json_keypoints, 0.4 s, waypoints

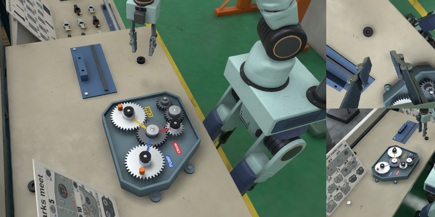R 323 -292 122, -1 1 -100, -83 56 1, 48. Base. Camera 605 551 828, -27 -60 -75, -94 34 7
{"arm": {"points": [323.6, -292.3, 241.8, 351.1, -310.7, 121.5, 294.5, -272.5, 122.1]}, "base": [0.0, 0.0, 0.000]}

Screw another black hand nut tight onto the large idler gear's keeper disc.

{"arm": {"points": [305.3, -354.6, 198.1, 337.1, -365.0, 77.9, 272.3, -343.6, 78.3]}}
